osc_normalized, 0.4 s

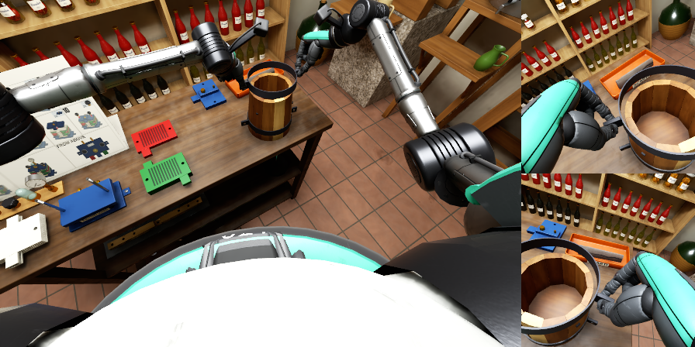R 612 -205 1047, -7 33 -94, 98 21 0, 0, tips 15 38 124, 17 53 125, 6 45 63, -10 43 56, -22 41 51. L 574 -29 1050, 8 -33 -94, -98 -22 -1, 0, tips 15 -41 124, 17 -57 125, 6 -45 63, -10 -42 56, -22 -42 51. Base. Head -8 62. Camera 66 -9 1459, 46 -7 -89, -14 -99 0

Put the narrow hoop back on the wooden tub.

[0.001, 0.003, -0.025, -0.003, -0.027, 0.000, 1.00, 0.000, 0.000, 0.000, 0.000, 0.000, 0.000, 0.000, 0.000, 0.000, 0.000, 0.000, 0.000, 0.000, 0.000, 0.000, 0.007, 0.002, -0.032, -0.003, -0.036, -0.003, 1.00, 0.000, 0.000, 0.000, 0.000, 0.000, 0.000, 0.000, 0.000, 0.000, 0.000, 0.000, 0.000, 0.000, 0.000, 0.000, 0.000, 0.000, 0.000, 0.000, 0.000]
